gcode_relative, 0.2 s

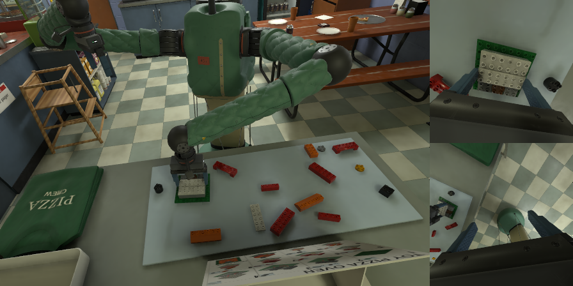R 576 -324 385, 0 0 -100, -52 -85 0, 110. L 788 37 50, 0 0 -100, 21 -98 0, 95. Base. Camera 1290 278 715, -72 -20 -66, -20 98 -8

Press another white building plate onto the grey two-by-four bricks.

T1 G91 G1 X-0.6 Y-0.1 Z0.3
T2 G91 G1 X-0.8 Y0.8 Z-9.2 A0.0 B0.0 C0.0 S84.7
